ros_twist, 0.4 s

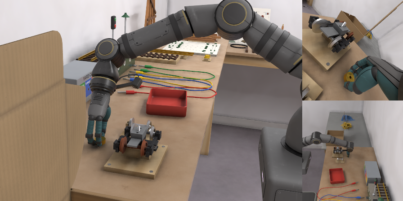R 565 117 13, 0 0 -100, 1 100 0, 18, tips 12 23 104, 19 55 105, 3 53 105. Base. Camera 274 865 404, 21 -92 -34, -97 -23 5

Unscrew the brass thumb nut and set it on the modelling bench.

twist: {linear: {x: 0.000, y: 0.000, z: 0.000}, angular: {x: 0.00, y: 0.00, z: 0.00}}
gripper: {position: 0.018}
thumb: {thumb_x: -0.007, thumb_y: -0.058, thumb_z: 0.020}
index: {index_x: 0.004, index_y: 0.042, index_z: 0.015}
middle: {middle_x: -0.001, middle_y: 0.016, middle_z: 0.005}
cmd_vel: {linear: {x: 0.000, y: 0.000}, angular: {z: 0.000}}
